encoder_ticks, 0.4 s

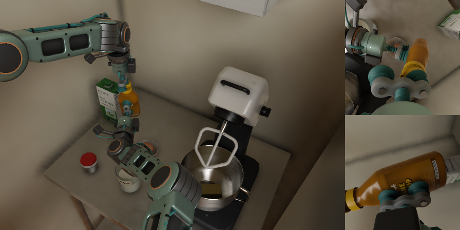R joints 88 -15 46 63 -22 52 25, 682 224 232, 86 50 4, 3 2 -100, 40. L joints 131 1 13 65 25 -65 -75, 671 219 348, 0 -1 -100, 87 50 0, 0. Torso joints 830. Camera 128 -287 967, 60 35 -72, 52 -86 1
3054,1875,2576,2760,1802,2641,2335,40,3541,2064,2196,2789,2330,1310,1194,0,830

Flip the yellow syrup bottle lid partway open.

3075,1896,2575,2824,1798,2670,2324,40,3536,2066,2195,2780,2328,1293,1192,0,830
